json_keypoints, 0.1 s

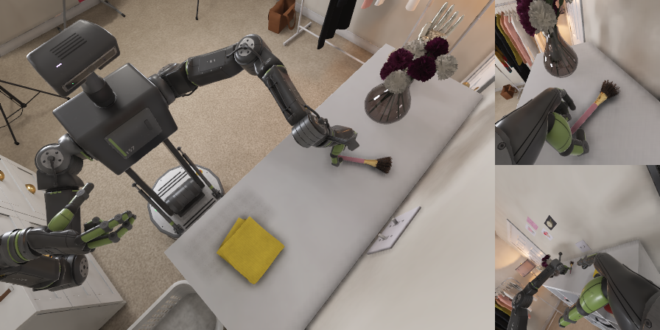R 384 -147 242, -18 97 -18, 98 20 5, 96, tips 15 -12 123, 23 106 124, 6 106 125, -10 40 66, -21 39 60. L 644 403 24, 44 4 -90, 9 -100 0, 24, tips 16 -20 107, 16 -74 108, 6 -44 74, -10 -40 66, -21 -39 60. Camera 699 -44 723, -32 28 -90, 71 70 -3
{"right": {"points": [406.3, -262.7, 263.3, 327.5, -158.0, 238.6, 441.1, -135.3, 245.0], "thumb": [15.0, -12.3, 123.0], "index": [23.2, 105.5, 124.3], "middle": [6.1, 106.3, 125.3], "ring": [-10.1, 39.8, 66.2], "little": [-21.1, 38.9, 60.1]}, "left": {"points": [590.8, 397.9, 131.7, 645.9, 380.4, 24.2, 642.1, 424.8, 24.3], "thumb": [16.1, -19.5, 106.7], "index": [16.4, -74.4, 107.5], "middle": [6.2, -43.7, 74.2], "ring": [-9.6, -40.3, 66.4], "little": [-21.3, -39.0, 59.7]}}

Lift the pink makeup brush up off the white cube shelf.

{"right": {"thumb": [14.9, -12.0, 123.1], "index": [23.1, 105.6, 124.3], "middle": [5.9, 106.3, 125.3], "ring": [-10.3, 40.1, 66.1], "little": [-20.8, 38.8, 60.1]}, "left": {"points": [592.3, 399.3, 128.6, 647.2, 381.5, 21.0, 643.7, 425.6, 21.1], "index": [16.2, -73.8, 107.7], "middle": [6.0, -43.7, 74.8], "ring": [-9.7, -40.7, 66.5], "little": [-21.0, -38.9, 59.1]}}
